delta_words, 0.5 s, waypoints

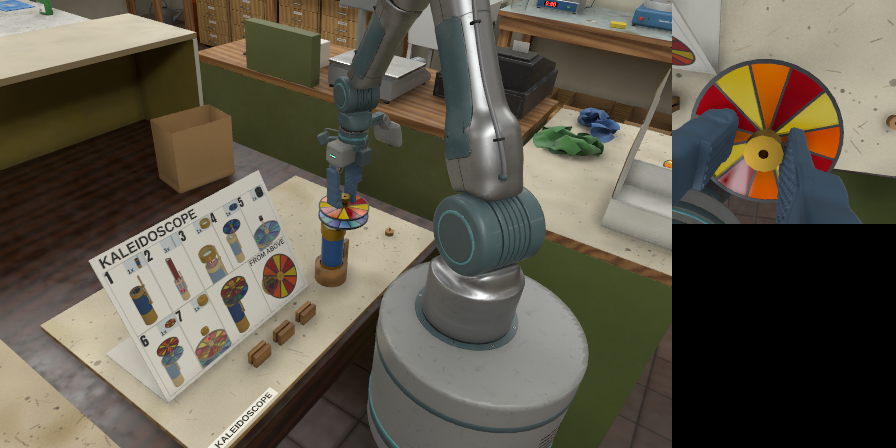R 59 626 1024, 0 100 0, 70 0 71, 35. Camera 849, 3 57 82, 100 -5 0

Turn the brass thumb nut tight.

R left 14 away 6 ccw 60
